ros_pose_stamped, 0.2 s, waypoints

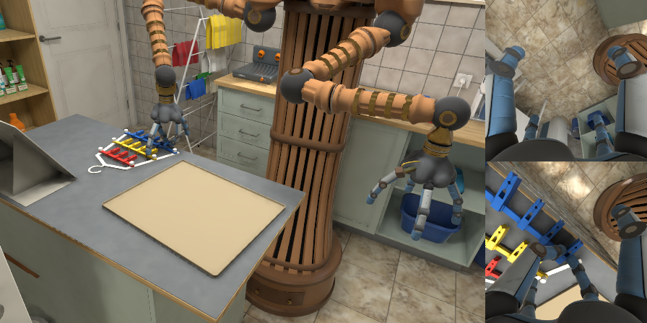R 322 -534 39, 0 -1 -100, 24 97 -1, 8, tips 0 -13 178, 116 0 176, 0 14 178, -116 0 177. L 580 376 150, 0 0 -100, 0 -100 0, 195, tips 0 110 179, 110 0 179, 0 -110 179, -110 0 179. Base. Camera 1440 141 704, -83 -25 -50, -32 94 6
right_pose: {position: {x: 0.3219, y: -0.5336, z: 0.0388}, orientation: {x: -0.122, y: -0.993, z: 0.003, w: 0.001}}
right_gripper: {position: 0.0079}
right_thumb: {thumb_x: 0.0000, thumb_y: -0.0133, thumb_z: 0.1782}
right_index: {index_x: 0.1159, index_y: 0.0000, index_z: 0.1765}
right_middle: {middle_x: -0.0005, middle_y: 0.0142, middle_z: 0.1777}
right_ring: {ring_x: -0.1156, ring_y: 0.0002, ring_z: 0.1770}
left_pose: {position: {x: 0.5797, y: 0.3765, z: 0.1498}, orientation: {x: -1.000, y: 0.000, z: 0.001, w: 0.000}}
left_gripper: {position: 0.1954}
left_thumb: {thumb_x: 0.0000, thumb_y: 0.1098, thumb_z: 0.1788}
left_index: {index_x: 0.1098, index_y: 0.0000, index_z: 0.1788}
left_middle: {middle_x: 0.0000, middle_y: -0.1098, middle_z: 0.1788}
left_ring: {ring_x: -0.1098, ring_y: 0.0000, ring_z: 0.1788}
base: {forward: 0.0000, left: 0.0000, turn_left: 0.000}

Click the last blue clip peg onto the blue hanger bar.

right_pose: {position: {x: 0.3217, y: -0.5334, z: 0.0268}, orientation: {x: -0.122, y: -0.993, z: 0.003, w: 0.001}}
right_gripper: {position: 0.0000}
right_thumb: {thumb_x: 0.0000, thumb_y: 0.0012, thumb_z: 0.1690}
right_index: {index_x: 0.1156, index_y: 0.0000, index_z: 0.1766}
right_middle: {middle_x: -0.0003, middle_y: -0.0067, middle_z: 0.1637}
right_ring: {ring_x: -0.1152, ring_y: 0.0002, ring_z: 0.1771}
left_pose: {position: {x: 0.5797, y: 0.3768, z: 0.1493}, orientation: {x: -1.000, y: 0.000, z: 0.001, w: 0.000}}
base: {forward: 0.0000, left: 0.0003, turn_left: 0.000}
